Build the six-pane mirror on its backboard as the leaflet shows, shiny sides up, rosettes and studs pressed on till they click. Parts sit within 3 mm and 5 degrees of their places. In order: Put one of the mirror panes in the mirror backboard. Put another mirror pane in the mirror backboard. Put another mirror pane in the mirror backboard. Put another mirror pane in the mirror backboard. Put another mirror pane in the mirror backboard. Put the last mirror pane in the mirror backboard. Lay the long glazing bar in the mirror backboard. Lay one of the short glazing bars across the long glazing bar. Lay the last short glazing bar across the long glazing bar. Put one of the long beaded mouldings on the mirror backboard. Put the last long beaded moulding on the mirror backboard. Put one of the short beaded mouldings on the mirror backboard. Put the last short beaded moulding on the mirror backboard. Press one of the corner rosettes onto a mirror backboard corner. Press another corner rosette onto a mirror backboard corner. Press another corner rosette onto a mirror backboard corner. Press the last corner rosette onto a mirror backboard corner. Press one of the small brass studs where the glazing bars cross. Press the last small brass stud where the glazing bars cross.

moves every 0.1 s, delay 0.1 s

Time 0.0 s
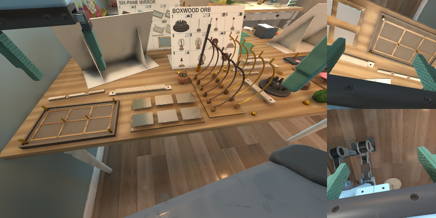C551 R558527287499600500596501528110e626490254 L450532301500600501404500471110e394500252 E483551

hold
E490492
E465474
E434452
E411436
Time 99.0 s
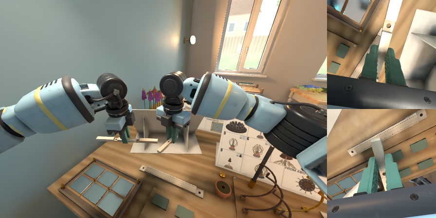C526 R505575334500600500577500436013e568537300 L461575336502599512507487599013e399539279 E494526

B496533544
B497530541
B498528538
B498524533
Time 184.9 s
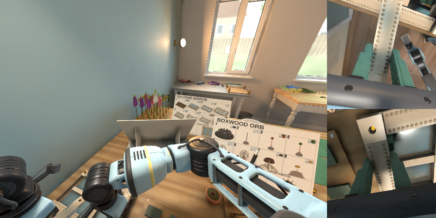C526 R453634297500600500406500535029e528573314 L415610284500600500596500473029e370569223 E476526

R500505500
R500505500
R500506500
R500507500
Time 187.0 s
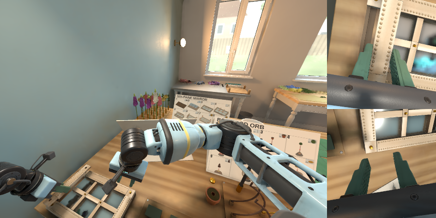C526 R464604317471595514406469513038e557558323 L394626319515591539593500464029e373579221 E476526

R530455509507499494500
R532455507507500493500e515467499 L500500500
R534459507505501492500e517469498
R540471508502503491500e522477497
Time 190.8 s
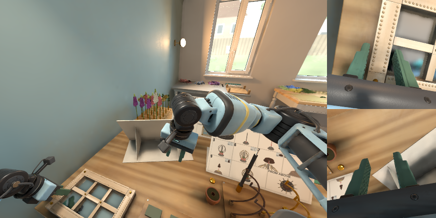C526 R507585326490598517410484541038e588547318 L388633322514591540594500465038e374580223 E476526

R524462508510512507500 L501478500
R536468509508514505500 L500482501
R546479509505515503500 L500491500
R551488508502516502500 L500497500
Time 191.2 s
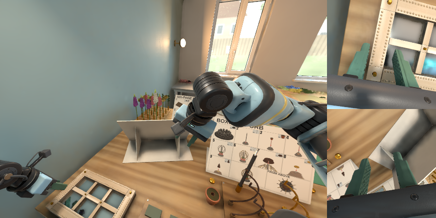C526 R520568330484592536424466555038e604542310 L388623322514591540594500465038e373577223 E476526

R554495508500516500500
R555499507499515499500
R555500507499515499500
R555500507499515498500
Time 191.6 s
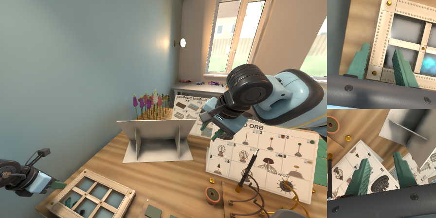C526 R541566333491592538437465569038e616544301 L388623322514591540594500465038e373577223 E476526

R554500507500515498500
R555500507501515499500
R555500507501515499500
R555500507501515499500
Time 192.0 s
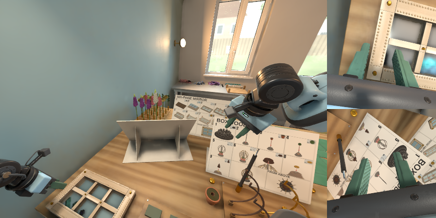C526 R568566336503592539456466583038e631547282 L388623322515591540594500465038e373577223 E476526

R555500506501515499500e517507470
R555500504501515499500e514508471
R555500501501515499500e513508471
R554499498502515500500e511508471
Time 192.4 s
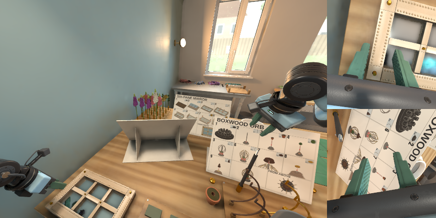C526 R590565338511592539474465590038e637548271 L389622321515591539594500465038e373576223 E476526

R554500496501515500500
R555500494501515500500
R554500492501514500500
R553500489501514500500e506498469
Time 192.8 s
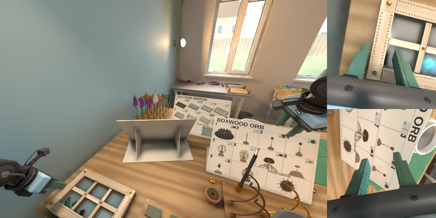C526 R614565336520591537495463593038e641551259 L389622322514591540594500465038e373576223 E476526

R553500487501515501500e504490470
R553500486500515501500e503491472
R552500486501514500500e502497477
R552500486501514500500e501500481
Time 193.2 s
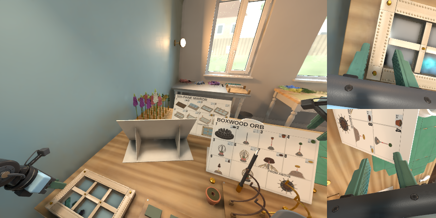C526 R638565330526591532516463591038e643548246 L389622321515591540594500465038e373576223 E476526

R552505486501515502500e500501485
R550511486502515504500e500503486
R545520487503514507500e500505485
R538532489503514510500e500508489
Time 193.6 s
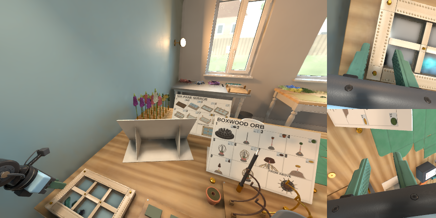C526 R664569323529592528540462583038e643550237 L388622322514591540594500465038e373576223 E476526

R527542492503512513500e500512492
R516548495503510515500e499515492
R506552498503507516500e499518496
R500553499502505517500e499519499
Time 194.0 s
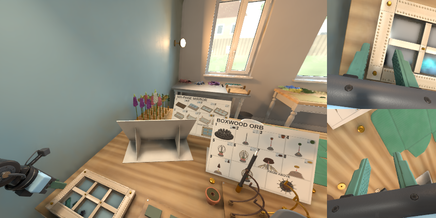C526 R674585320516595527559468574038e642554235 L388622322514591540594500465038e373577223 E476526

R497552500502505518500e498517501
R496553500502505518500e498518504 L500501500
R496553501502505518500e497520507
R496551501501504517500e497520513
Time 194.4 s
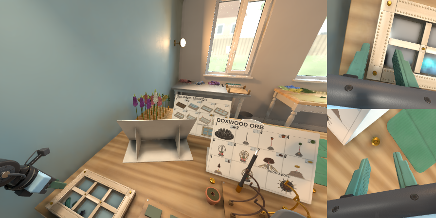C526 R673609320493595530572484568038e642563235 L388622322514591540594500465038e373577223 E476526

R495544502501503514500e496520513
R495537503501503510500
R495528504500502505500
R495519505
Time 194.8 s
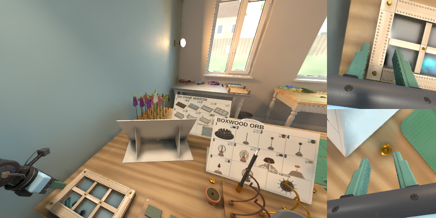C526 R671629321474591533577499564038e640571241 L388622322514591540594500465038e373576223 E476526

R497510503500500500500
R500503501
hold
R500500500
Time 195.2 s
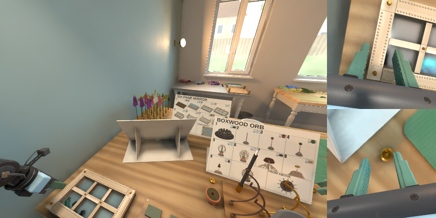C526 R670635322473591533577500563038e640573243 L389622322514591540594500465038e373576223 E476526

hold
hold
R502506503
R503512507
R501513508
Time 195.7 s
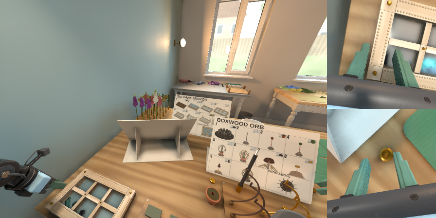C526 R670636323473591533577500563038e640573244 L389622322514591540594500465038e373576223 E476526

R499511506
R498510504
R498509504
R498506502
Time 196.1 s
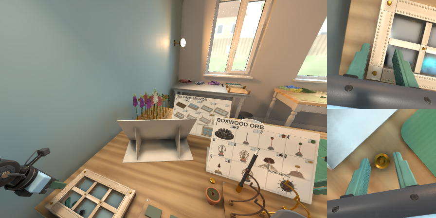C526 R670642326473591533577500563038e639575249 L389622322514591540594500465038e373576223 E476526

hold
hold
hold
hold
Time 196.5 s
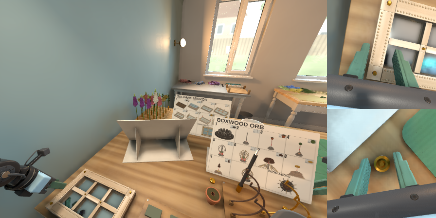C526 R669642326473591533577500563038e639575248 L389622322514591540594500465038e373576223 E476526

R500500500500500500462
hold
hold
hold
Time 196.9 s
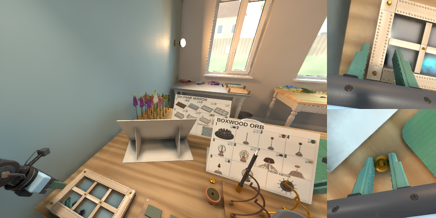C526 R669642326473591533577500563024e639575248 L389622322514591540594500465038e373576223 E476526

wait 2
R503489497
R506477494500499500500
R505469493500498499500
R503462496500497499500
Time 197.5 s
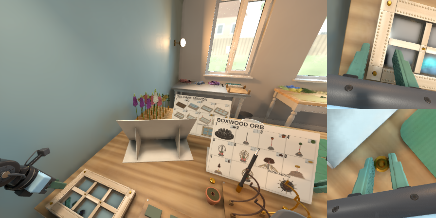C526 R671636324473591532577500564024e640571245 L388622322514591540594500465038e373576223 E476526

R502454498500495498500
R501448499499494497500
R500447499499494498500
R499446500499493498500e502484505
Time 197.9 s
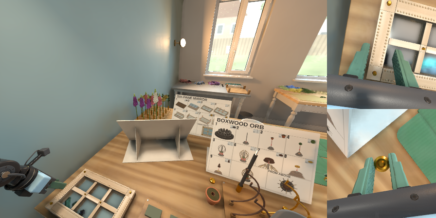C526 R672615323474592530572497569024e642563244 L388622322514591540594500465038e373576223 E476526

R500446500499493497500e501487508
R500446500500493497500
R496446500500493498500
R491447499499492497500
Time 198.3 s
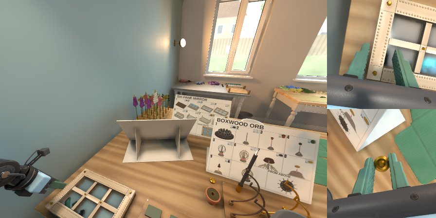C526 R672594323475593528565495576024e642559246 L388622322514591540594500465038e373576223 E476526

R482452499498490496500e500475503
R471458499498488496500e501471498
R460468499499486496500e500475490
R452478499499485496500e499477486
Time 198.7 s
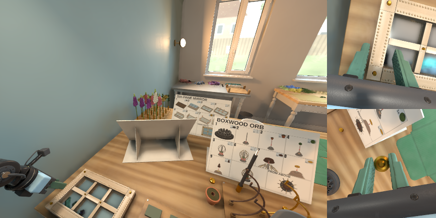C526 R664572323477595522553493585024e642548248 L388622322514591540594500465038e373577223 E476526

R448488499499486497500e498475485
R445495499499486498500e498480489
R445499498498486498500e499492497
R445501498498487498500
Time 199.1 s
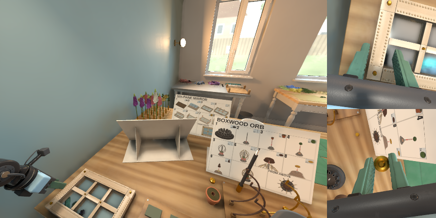C526 R642565322479596516532492594024e642538242 L389622322514591540594500465038e373576223 E476526

R446501499499487498500
R446501499499486498500
R445500499498486498500
R445500499498487498500
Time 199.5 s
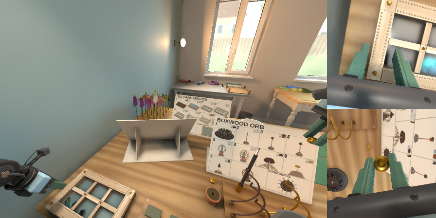C526 R617565322480598509512493599024e642538246 L389622321514591540594500465038e373576223 E476526

R445500499498487499500
R445501498498486499500
R446500498498486499500
R446500499498486500500
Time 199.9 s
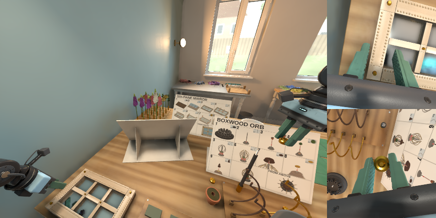C526 R590565321483598501488497599024e639541264 L389622321514591540594500465038e373576223 E476526

R445500499498486500500
R445500499498487499500
R446500499498487500500e468518555
R445500499497486500500e464512551
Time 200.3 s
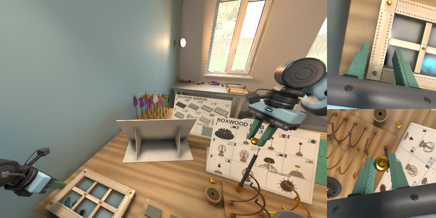C526 R569565321484599496470500596024e631548282 L389622321514591540594500465038e373576223 E476526

R446500499497487500500e460505546
R446500499498487500500e460499540
R445499499498486501500e460490534
R446500498497486501500e462484528
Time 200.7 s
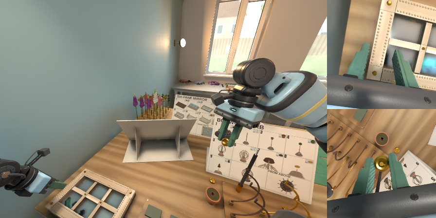C526 R544565320486598488451504587023e614551303 L388622322514591540594500465038e373576223 E476526

R445500498497486501500e459480525
R446500499498487502500e457483522
R446500499498487502500e456485519
R446500499497487502500e453490517
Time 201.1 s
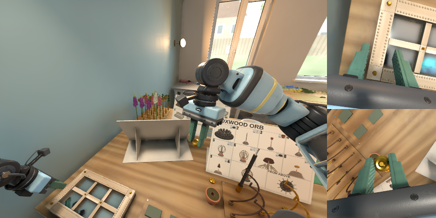C526 R517565320489598481432507573023e590542317 L388623322514591539594500465038e373577223 E476526

R445499499497487503500e448495515
R446500499497487503500e451491510
R446501499497487503500e450488506
R446503499497487503500
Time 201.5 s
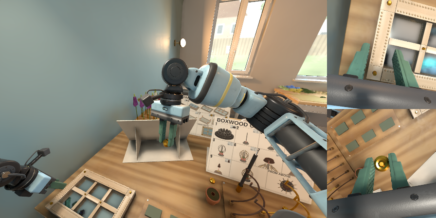C526 R493565319491596474418507557023e567537322 L388622322514591540594500465038e373577223 E476526

R447510499497486503500
R450517499497486504500
R457529499496486504500
R466539499496487504500e470520496
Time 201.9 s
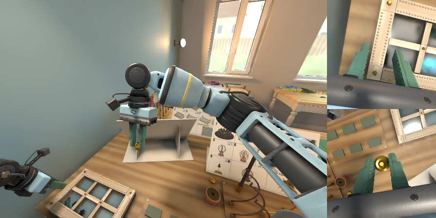C526 R470570319493594468408506538023e544542322 L389622322514591540594500465038e373576223 E476526

R477548500497489504500
R488552500498491503500
R496555500498493503500
R499555500498494503500e502529500
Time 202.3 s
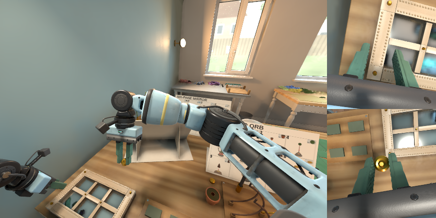C526 R462589318495593463403504523023e538551321 L388623322514591540594500465038e373577223 E476526

R500555500498494502500e501527498
R500552500498494502500
R500546500499495502500
R500540499499497502500
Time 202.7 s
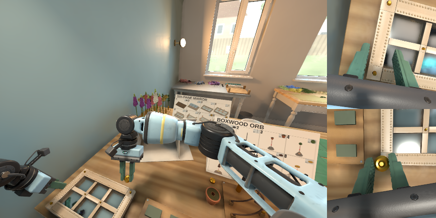C526 R461613318495591459401501514023e538563320 L389622322514591540594500465038e373576223 E476526

R500530500500498501500
R500522500
R500512500
hold
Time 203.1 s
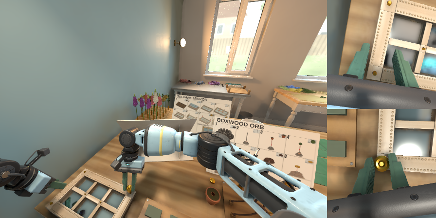C526 R461627318496591459401500510023e537571318 L388622322514591540594500465038e373576223 E476526

hold
hold
R499504500
R499509500499500500500
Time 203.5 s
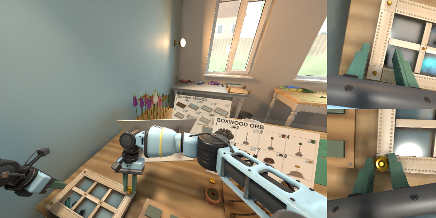C526 R461628318496591459401500510023e537571318 L388622322514591540594500465038e373576223 E476526

R499510499
R499508500
R500507500
R500507499
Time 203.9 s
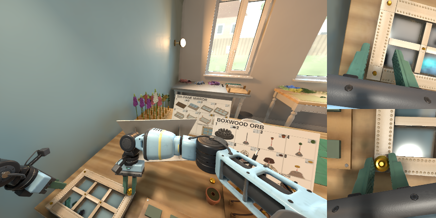C526 R461632318496591458401500510023e536573317 L389622322514591540594500465038e373576223 E476526

hold
hold
R500503499
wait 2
R500506499
R500509499
hold
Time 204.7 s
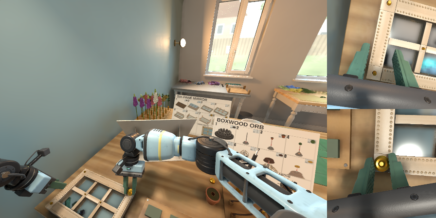C526 R461633319496591458401500510023e536574317 L388622322514591540594500465038e373577223 E476526

hold
R500508499
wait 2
R500503499
R500499500
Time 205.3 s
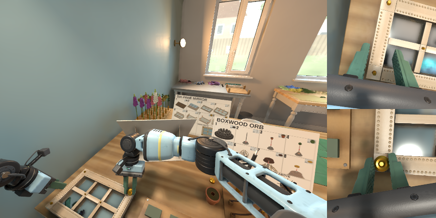C526 R461633319496591458401500510023e536574317 L388622322514591540594500465038e373577223 E476526

R500498500
hold
hold
hold
R500498500500500500510 L508500488497500501500
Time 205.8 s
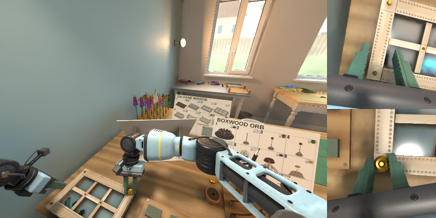C526 R461633318496591458401500510023e536574316 L389622322514591540594500465038e373576223 E476526

R500497500 L518501476493500503500
R501490499 L525501466489500504500
R501481500 L529501461487500504500
R500475500 L532501457486500505500
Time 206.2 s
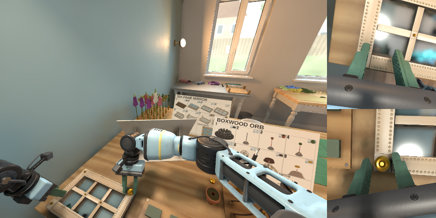C526 R461630318495591458401500510033e537572317 L397622310510595528594500465038e371575220 E476526

R500472500 L532501456486500505500
R500464500 L531501457486500505500
R500457500500500500503e502477505 L529501460487500504500
R501453500e501474505 L523500470490500503500
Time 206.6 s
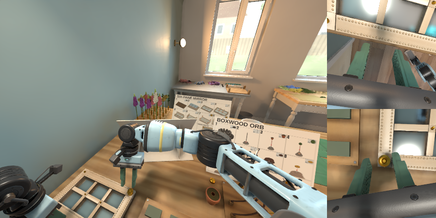C526 R461615318495591458401500510033e537565319 L410623291502600509594501465038e371575220 E476526

R501452500500500500503e500475504 L516500479493500502500
R500455500e498477502 L508500489496500501500
R500459500e496478501 L502500497498500500500
R500468500
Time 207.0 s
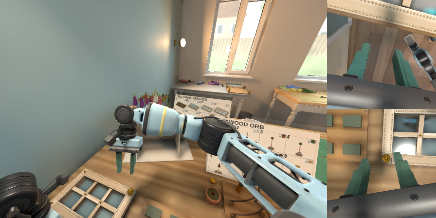C526 R461597318495591458401499510039e538557320 L416623284499600501594501465038e371575221 E476526

R500480500
R500490500
hold
hold
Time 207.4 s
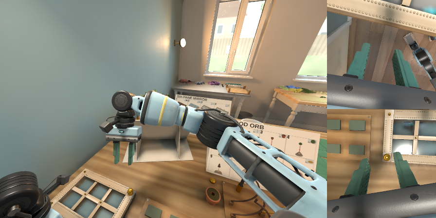C526 R461587318495591458401499510039e537551320 L416623284500600500594500465038e371575221 E476526

B500500499
B500497492
B499493480
B499488465
B499484452
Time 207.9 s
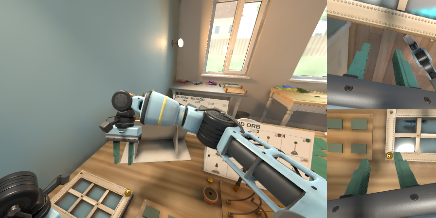C526 R461587318495591458401500510039e540552320 L416623284500600500594500465038e373576224 E476526

B498480442
B497477434
L501500500 B497476430
B498476429
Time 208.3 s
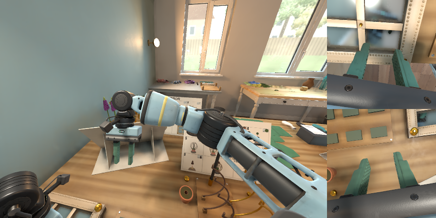C526 R461587318495591458401500510039e537551320 L416623284500600500594500465038e372575221 E476526

B498477431
B498479437
B498482445
B498486456
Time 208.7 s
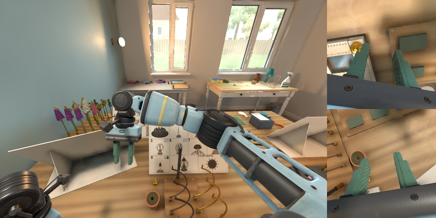C526 R461587318495591458401499510039e537551320 L416623284500600500594500465038e372576221 E476526

B499490470
B500495484
hold
hold
